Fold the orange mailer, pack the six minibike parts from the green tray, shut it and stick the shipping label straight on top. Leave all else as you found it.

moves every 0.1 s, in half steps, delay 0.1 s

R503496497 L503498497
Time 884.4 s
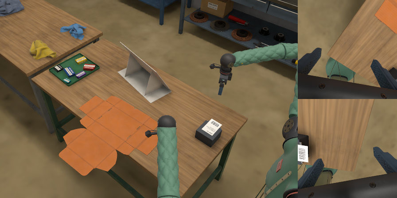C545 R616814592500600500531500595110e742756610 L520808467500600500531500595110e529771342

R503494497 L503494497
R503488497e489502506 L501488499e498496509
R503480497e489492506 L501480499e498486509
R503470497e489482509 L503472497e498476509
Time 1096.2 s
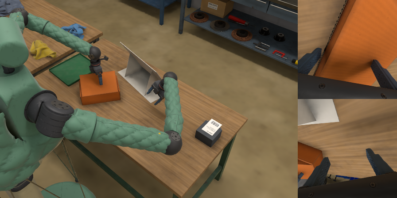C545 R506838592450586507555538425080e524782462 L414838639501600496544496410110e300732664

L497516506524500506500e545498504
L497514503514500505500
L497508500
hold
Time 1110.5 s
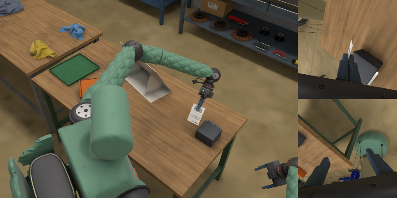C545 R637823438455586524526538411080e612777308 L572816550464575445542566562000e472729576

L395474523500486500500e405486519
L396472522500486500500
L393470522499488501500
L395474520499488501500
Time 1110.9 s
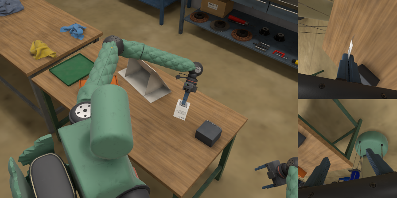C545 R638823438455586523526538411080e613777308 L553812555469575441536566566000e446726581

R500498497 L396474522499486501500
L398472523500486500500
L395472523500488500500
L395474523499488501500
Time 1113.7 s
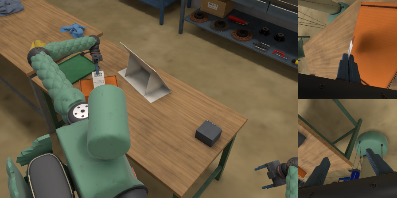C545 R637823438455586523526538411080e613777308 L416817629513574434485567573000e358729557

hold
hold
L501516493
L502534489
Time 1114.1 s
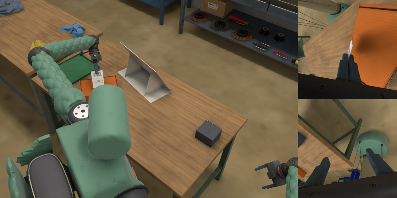C545 R638823438455586523526538411080e613777308 L416817629513574434485567573000e358729558

L500536492
L499524499
L498516509
L495514517
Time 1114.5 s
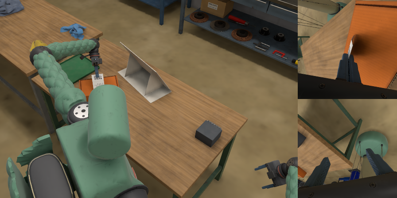C545 R638823438455586523526538411080e613777308 L416824629513574434485567573000e361729559

L495514520
L495516520
L494520519
L496520516
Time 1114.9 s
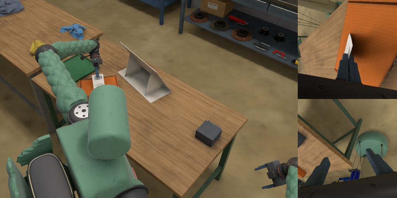C545 R638823438455586523526538411080e613777308 L415828633513574434485567573000e367729563

L496522513
L496524510
L495524509
L496522507
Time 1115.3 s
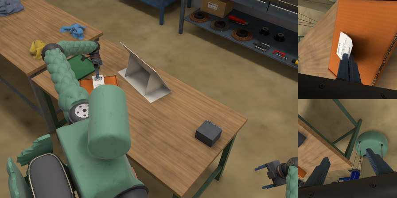C545 R638823438455586523526538411080e613777308 L414833636513574434485567573000e374729567

L499518504
L500516500
L497516497
L497514497e533516511
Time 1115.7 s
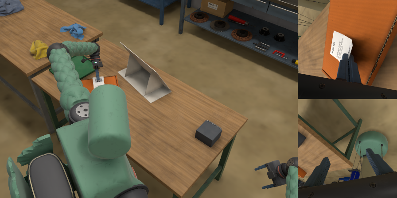C545 R638823438455586523526538411080e613777308 L414839638513574434485567573000e379731569

L500508497
L500500494501500501510
L501494493
L501490490500500500520
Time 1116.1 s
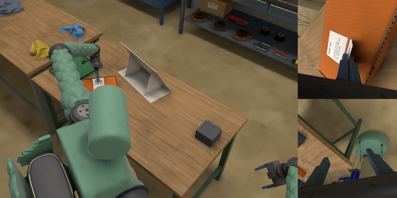C545 R638823438455586523526538411080e613777308 L414841639513574434485567573000e381732570

L502488489
L501488490
L497490503
L495490517
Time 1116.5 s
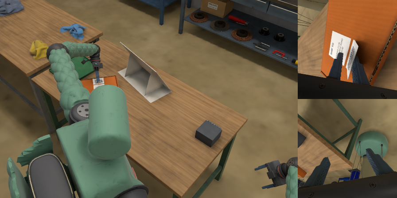C545 R637823438455586523526538411080e613777308 L414840637513574434485567573020e378731569

L493490529
L493488531
L494478524
L494470516
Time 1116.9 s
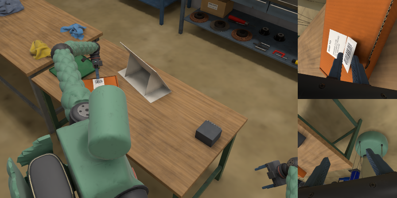C545 R638823438455586523526538411080e613777308 L413839643513574434485567573020e384733571

L495474506
hold
hold
hold
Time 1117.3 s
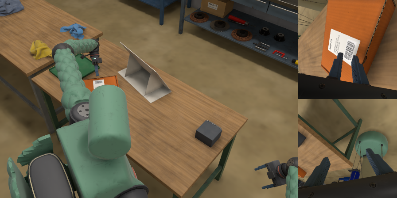C545 R637823438455586523526538411080e613777308 L412835646513574434485567573020e385732572

hold
hold
L501494496
L503492494
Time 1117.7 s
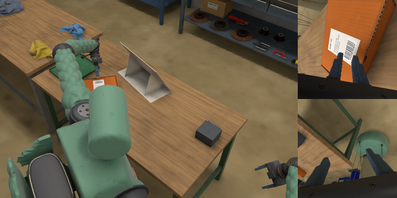C545 R638823438455586523526538411080e613777308 L413835646513574434485567573020e385733572

hold
L500494494
hold
hold
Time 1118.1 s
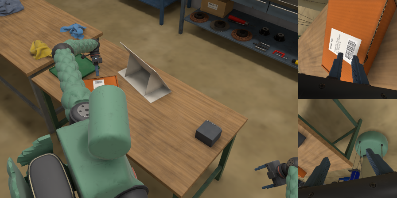C545 R638823438455586523526538411080e613777308 L413835645513574434485567573020e385732571

L501504487516500504494
L502512480531500507489
L499510475540500507500
L502510474540500507500
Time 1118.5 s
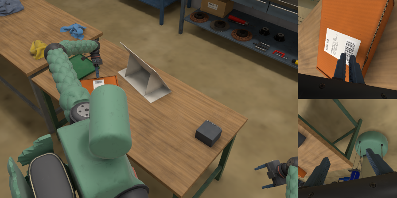C545 R638823438455586523526538411080e613777308 L413837643510583446483555582008e376730568

L503512479537500507500
L505514480537500507492
L505516483533500506500
L502518486529500504500
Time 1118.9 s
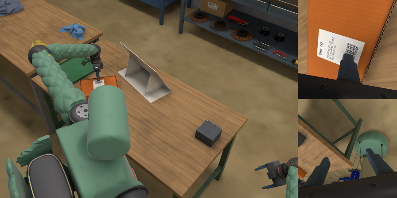C545 R638823438455586523526538411080e613777308 L414840639505595470482530594000e359726558

L501518490517500502500
L500514494
L500496497
L500480492
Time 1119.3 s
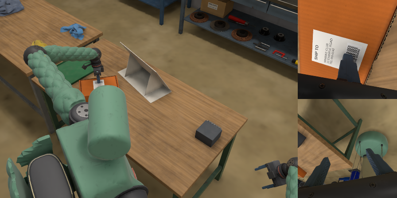C545 R638823438455586523526538411080e613777308 L415844638504598480481520596000e355725555

L503478473
L506484454
L508496453
L505504462
